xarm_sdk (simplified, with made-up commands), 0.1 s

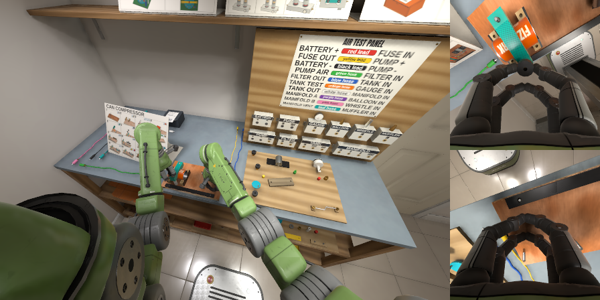R 476 159 32, 0 1 -100, 29 96 1, 0, tips 18 -4 145, 18 5 145, -18 6 145, -18 -4 145. L 437 369 125, 0 0 -100, -56 -83 0, 20, tips 18 18 147, 18 -18 146, -18 -6 142, -18 5 142. Base. Camera 106 18 738, 66 15 -74, 23 -97 0
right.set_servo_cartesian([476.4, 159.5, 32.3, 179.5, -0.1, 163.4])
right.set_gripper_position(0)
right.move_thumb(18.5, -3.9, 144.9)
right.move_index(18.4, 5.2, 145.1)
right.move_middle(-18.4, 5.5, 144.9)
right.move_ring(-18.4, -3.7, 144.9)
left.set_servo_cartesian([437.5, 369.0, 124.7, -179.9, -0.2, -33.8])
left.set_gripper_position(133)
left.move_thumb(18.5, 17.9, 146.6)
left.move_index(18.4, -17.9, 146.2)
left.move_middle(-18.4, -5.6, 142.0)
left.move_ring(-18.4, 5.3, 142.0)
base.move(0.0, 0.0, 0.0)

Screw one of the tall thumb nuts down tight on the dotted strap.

right.set_servo_cartesian([475.5, 156.7, 18.8, 180.1, 0.0, 163.4])
right.move_thumb(18.4, 21.9, 129.7)
right.move_index(18.4, -31.0, 119.9)
right.move_middle(-18.4, -29.7, 120.7)
right.move_ring(-18.4, 31.1, 120.7)
left.set_servo_cartesian([446.0, 375.6, 124.0, -180.0, -0.2, -62.8])
left.set_gripper_position(35)
left.move_thumb(18.5, -0.1, 139.6)
left.move_index(18.4, 6.1, 136.2)
left.move_middle(-18.4, 4.4, 137.0)
left.move_ring(-18.4, -4.7, 137.0)
